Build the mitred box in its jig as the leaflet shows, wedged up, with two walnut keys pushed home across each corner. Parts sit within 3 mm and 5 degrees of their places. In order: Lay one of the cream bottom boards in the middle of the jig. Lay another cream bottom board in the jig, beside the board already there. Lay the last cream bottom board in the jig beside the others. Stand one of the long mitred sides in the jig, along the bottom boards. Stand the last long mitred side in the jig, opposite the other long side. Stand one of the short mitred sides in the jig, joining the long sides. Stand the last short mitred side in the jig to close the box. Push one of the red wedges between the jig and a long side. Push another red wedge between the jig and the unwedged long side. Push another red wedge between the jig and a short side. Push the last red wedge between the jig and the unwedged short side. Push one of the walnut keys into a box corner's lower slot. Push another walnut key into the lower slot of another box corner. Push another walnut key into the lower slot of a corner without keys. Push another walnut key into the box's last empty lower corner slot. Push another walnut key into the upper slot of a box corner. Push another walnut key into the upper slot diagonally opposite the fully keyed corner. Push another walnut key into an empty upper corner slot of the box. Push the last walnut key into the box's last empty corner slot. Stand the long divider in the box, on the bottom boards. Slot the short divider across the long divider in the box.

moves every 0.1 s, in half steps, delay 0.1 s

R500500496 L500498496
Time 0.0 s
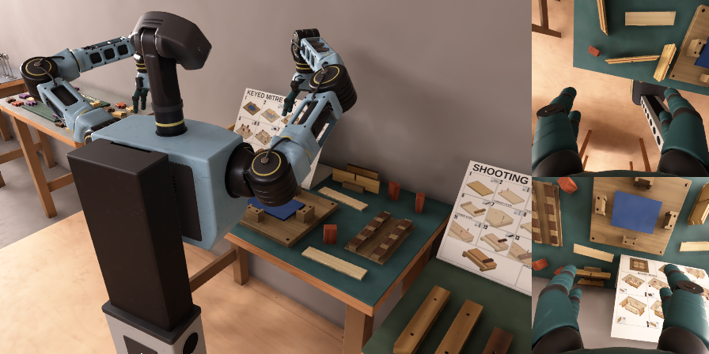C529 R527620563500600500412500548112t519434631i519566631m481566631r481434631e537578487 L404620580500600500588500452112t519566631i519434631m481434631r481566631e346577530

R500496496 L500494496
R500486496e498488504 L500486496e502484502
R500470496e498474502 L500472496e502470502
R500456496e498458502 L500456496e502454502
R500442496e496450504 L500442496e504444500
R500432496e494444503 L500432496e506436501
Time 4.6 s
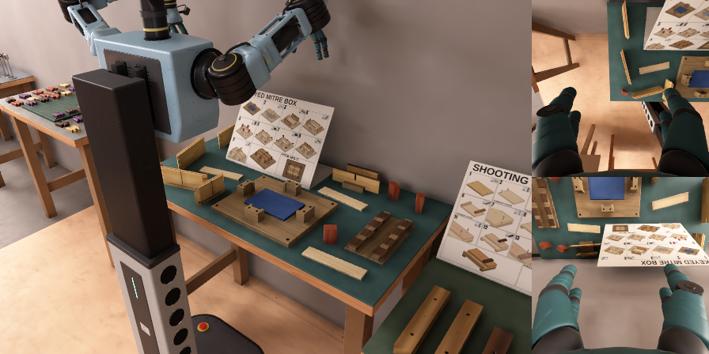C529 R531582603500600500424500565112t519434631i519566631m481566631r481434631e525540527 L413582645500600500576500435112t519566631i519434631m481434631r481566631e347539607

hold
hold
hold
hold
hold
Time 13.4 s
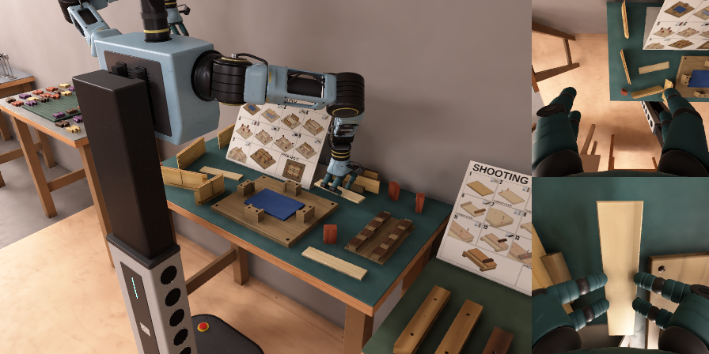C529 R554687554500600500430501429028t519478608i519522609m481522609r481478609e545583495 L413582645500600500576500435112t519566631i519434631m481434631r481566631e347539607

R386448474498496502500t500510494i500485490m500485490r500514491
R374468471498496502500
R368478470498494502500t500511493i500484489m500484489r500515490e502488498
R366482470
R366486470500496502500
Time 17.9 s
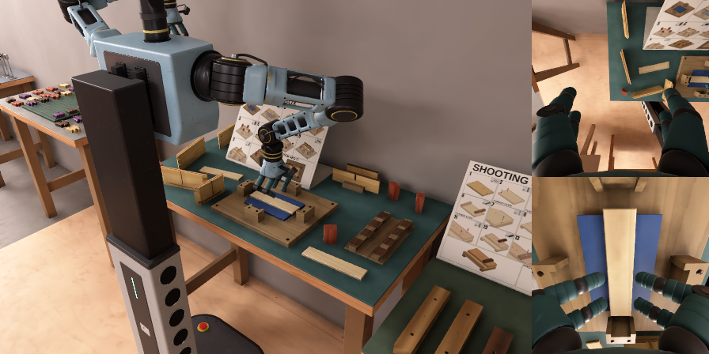C529 R500682543499600500435499424032t519476609i519524609m481524609r481476609e545587495 L413582645500600500576500435112t519566631i519434631m481434631r481566631e347539607

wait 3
R470492544500494500500t500494505i500506505m500506505r500494505
R440484589500490500500e471512602
R415476625500486500500e452514636
R405474640500484500500
R403472642500484500500
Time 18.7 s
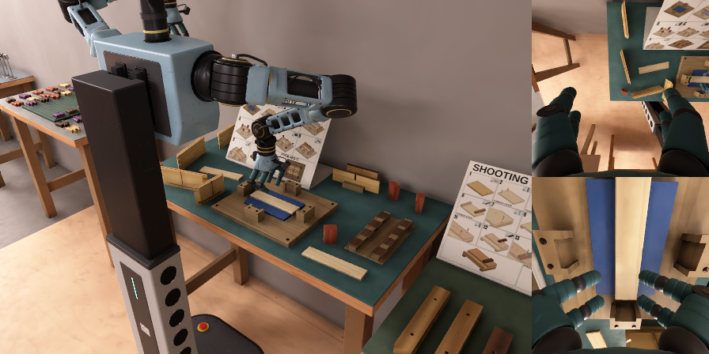C529 R493681554499600499438499421043t519470614i519529614m481529614r481471614e541588508 L413582644500600500576500435112t519566631i519434631m481434631r481566631e347539607

R403472640502484500500
R406478636502484500500
R408492633504486500500
R415526623504486500500
R426560608504486500500
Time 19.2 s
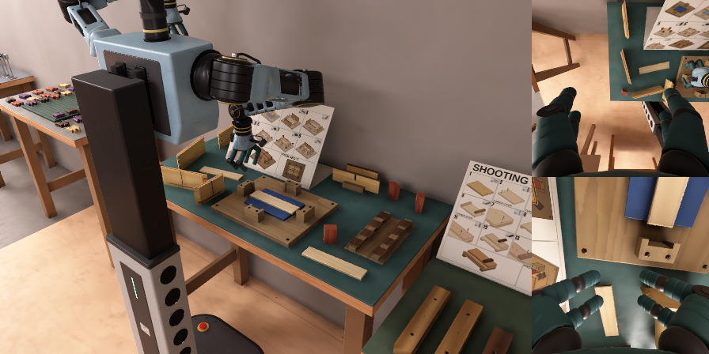C529 R474677584500600498448498415044t519470614i519530614m481530614r481470614e523592533 L413582645500600500576500435112t519566631i519434631m481434631r481566631e347539607

R447582578
R470586546504494500500
R488564519
R500536504
R504514498504498498500
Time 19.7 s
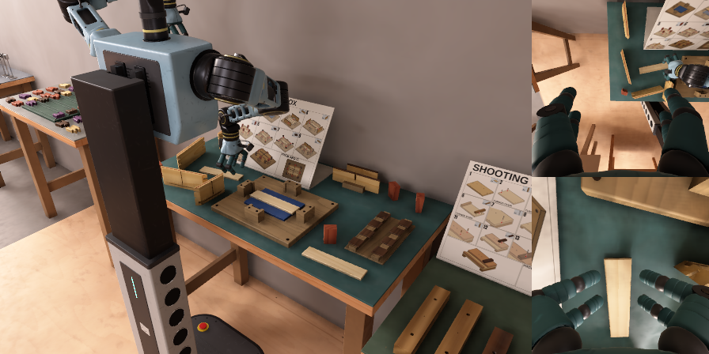C529 R463691600499600498453498412044t519470614i519530614m481530614r481470614e501602542 L413582645500600500576500435112t519566631i519434631m481434631r481566631e347539607

hold
hold
hold
R500510498t500504496i500497496m500497496r500504496
R500522500
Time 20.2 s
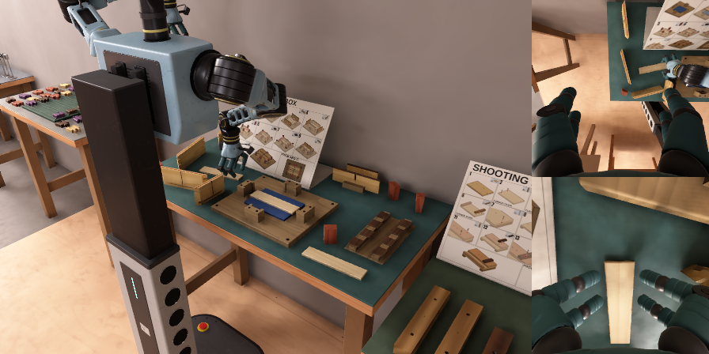C529 R463692600500600499454499411044t519470614i519530614m481530614r481470614e500602542 L413582645500600500576500435112t519566631i519434631m481434631r481566631e347539607

R500528500i500497497m500497497
R498528498i500498499m500498499r500502499
R498520498t500504499i500494498m500494498r500505498
Rt500500499i500499499m500499499r500500499
Rt500499500
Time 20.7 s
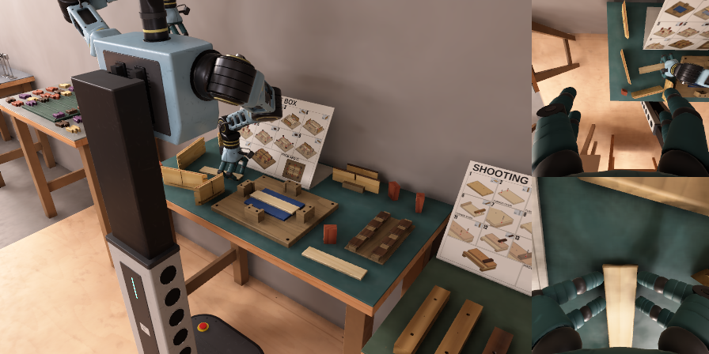C529 R463698600500600499454499411033t519475610i519525610m481525610r481475610e496605542 L413582645500600500576500435112t519566631i519434631m481434631r481566631e347539607

Ri500502500m500502500
hold
R500500496
hold
hold
Rr500499501
Rt500503499i500495498m500495498r500505498
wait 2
Rt500502499
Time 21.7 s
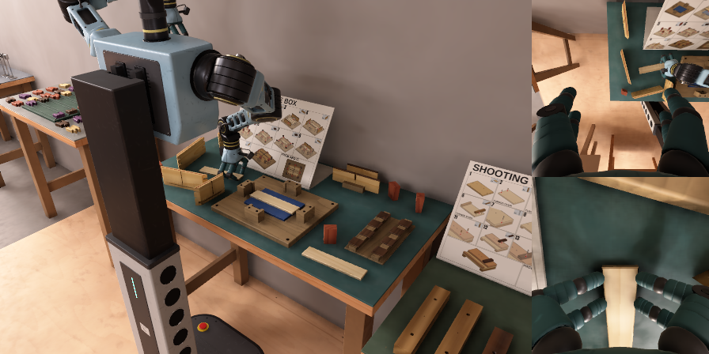C529 R463698600500600500454500411032t519476610i519523609m481523609r481476609e496605542 L413582645500600500576500435112t519566631i519434631m481434631r481566631e347539607

hold
Rt500502499
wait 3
Rt500503499i500496499m500496499r500504499
hold
Rr500505499
Ri500495498m500496498r500505498
Rt500503499m500495498r500506498
Ri500494497m500494497r500507497
R500500498
R500494498t500504498i500492496m500493496r500508496
R500484498
R505470494t500505497i500491495m500491495r500509495
R520442478500504500500
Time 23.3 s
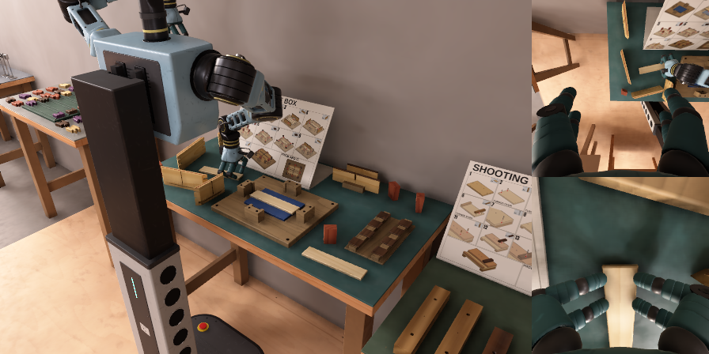C529 R463696600500600500454500411028t519478608i519522609m481522609r481478609e498604542 L413582645500600500576500435112t519566631i519434631m481434631r481566631e347539607

R536416459500508500500t500506497i500490495m500490495r500510495
R551400444500510500500i500489494m500489494r500511494
R558398435500510500500
R567418426500510500500t500507496i500488493m500488493r500512493e603442453
R576444416498510500500t500508495r500513492e596452440
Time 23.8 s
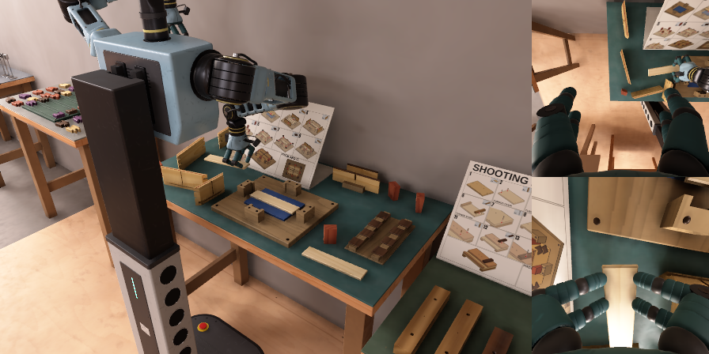C529 R471679592500600501449501414028t519478608i519522609m481522609r481478609e515596538 L413582645500600500576500435112t519566631i519434631m481434631r481566631e347539607

R584470407498510502500i500487492m500487492r500514492e591464426
R591486400496510502500
R593494396498510502500t500509495i500485491m500486491r500515491
R596498394498510500500m500485490r500515490
R594500394498510500500t500510494i500484490m500484490r500516490
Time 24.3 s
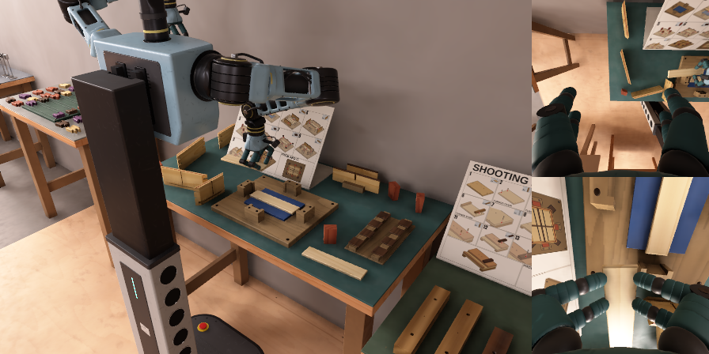C529 R489674573500600501444501417028t519478608i519522609m481522609r481478609e534588522 L413582645500600500576500435112t519566631i519434631m481434631r481566631e347539607

R593502396498510500500
R593506396498510500500e542474385
R591512398498510500500
R589528401498510500500
R582542409498508500500i500484489m500484489r500517489
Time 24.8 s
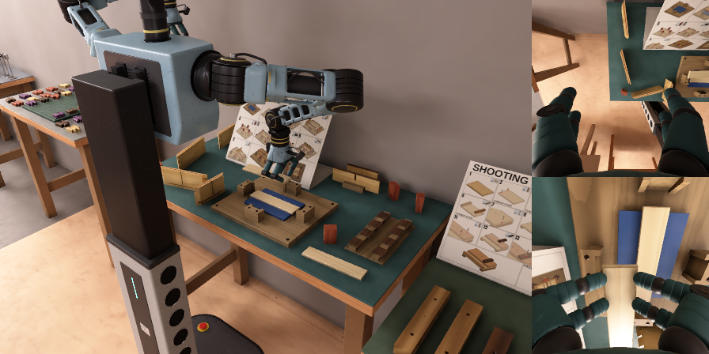C529 R508675552500600501438501422028t519478608i519522609m481522609r481478609e545583499 L413582645500600500576500435112t519566631i519434631m481434631r481566631e347539607

R562560431498506500500
R540566455
R518552475
hold
hold
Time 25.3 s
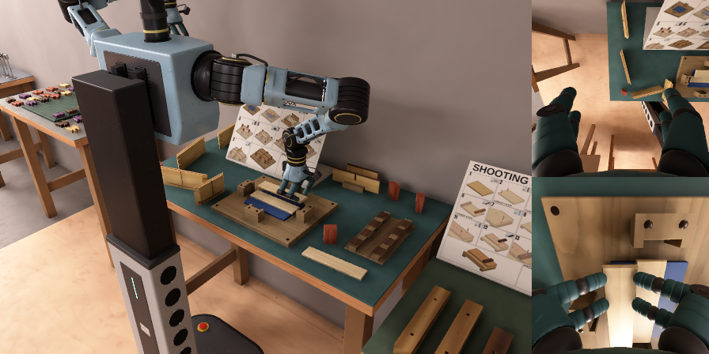C529 R519686541500600500435500424028t519478608i519522609m481522609r481478609e546585486 L413582644500600500576500435112t519566631i519434631m481434631r481566631e347539607

hold
hold
R498502498500502500500
R498508500
R498512500
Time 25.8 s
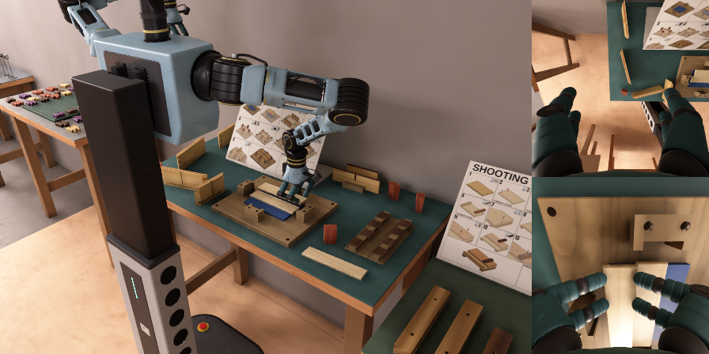C529 R519687541500600500435500424028t519478608i519522609m481522609r481478609e546586486 L413582644500600500576500435112t519566631i519434631m481434631r481566631e347539607

R500516500
R500514498
R498512498
hold
hold
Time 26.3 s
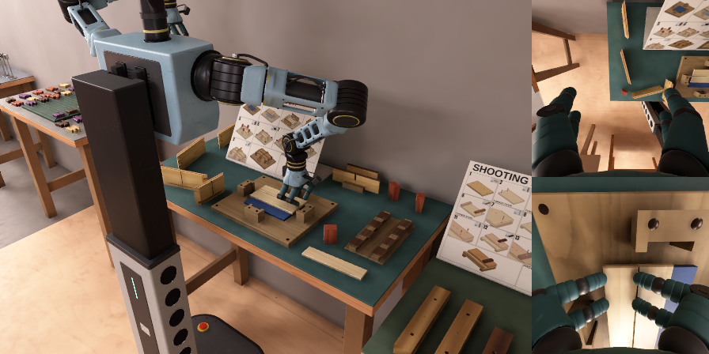C529 R518690541500600500435500424028t519478608i519522609m481522609r481478609e545587487 L413582645500600500576500435112t519566631i519434631m481434631r481566631e347539607

hold
Rt500508496i500487492m500487492r500513492
Rt500503499i500495498m500495498r500505498
Rt500499500i500501500m500501500r500499500
Rt500498500i500502500m500502500r500498500
hold
Rt500499500
hold
R500500498
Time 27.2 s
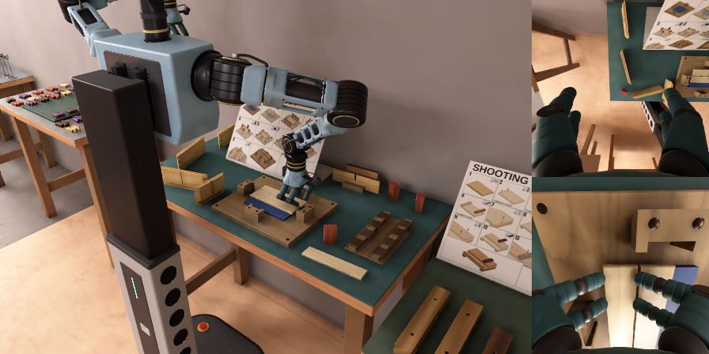C529 R518690541500600500435500424031t519476608i519523608m481523608r481476609e545587488 L413582645500600500576500435112t519566631i519434631m481434631r481566631e347539607

hold
R502500500m500501501
hold
R502496500
R500488500m500501500e502492502
R500464498m500501500e505480492
R500444498e508468483
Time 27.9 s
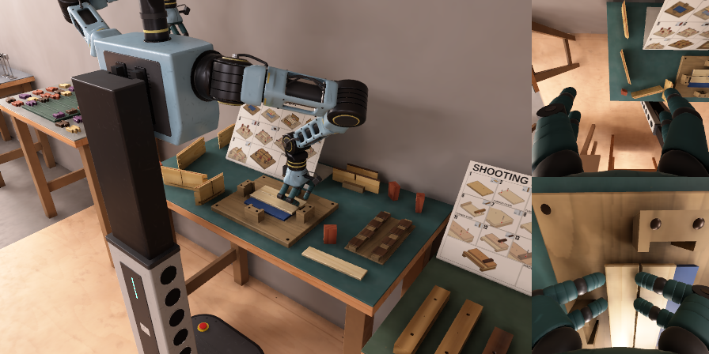C529 R519689541500600500435500424031t519476608i519524609m481524609r481476609e545587488 L413582645500600500576500435112t519566631i519434631m481434631r481566631e347539607

R500448498
hold
R498488498
Rt500499500
Rt500499501i500501501
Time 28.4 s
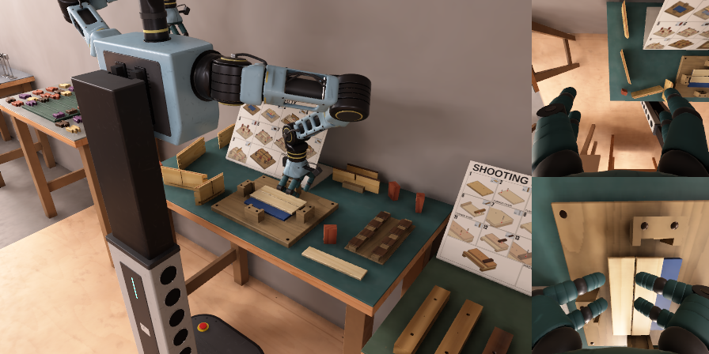C529 R519682541500600500435500424031t519476608i519524609m481525609r481476609e546583485 L413582644500600500576500435112t519566631i519434631m481434631r481566631e347539607

hold
R508494473t500494505i500507505m500506505r500494505
R522484428i500506505
R538480387500498500500t500496504e483484368
R546484361500496500500e468480343
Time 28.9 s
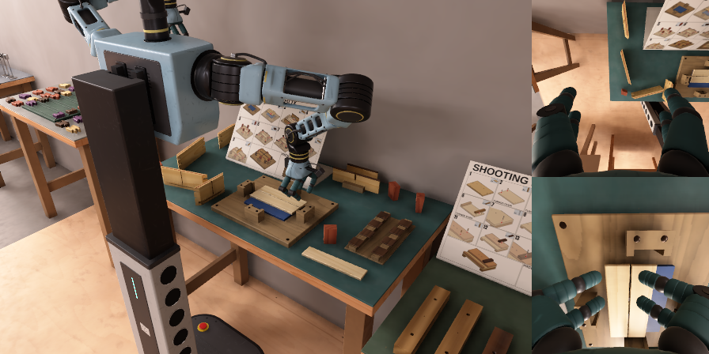C529 R521681535500600500435500424042t519471613i519529613m481529613r481472613e546582481 L413582645500600500576500435112t519566631i519434631m481434631r481566631e347539607

R549492352e450478337
R551496348500496500500
R551498350500496500500
R551498352500494500500
R551502352
